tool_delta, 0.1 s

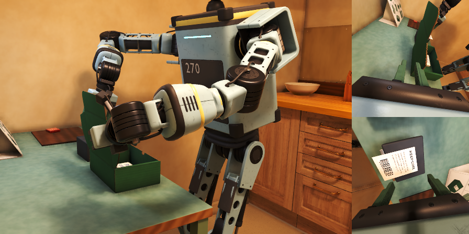R -319 268 1277, -30 96 0, -77 -24 -59, 87. L -180 227 813, -43 43 79, 85 -9 52, 22. Base. Camera 1205, 0 19 98, 100 -2 0

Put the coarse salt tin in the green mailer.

R450495510502496499500 L500500500500500500500 B500500500
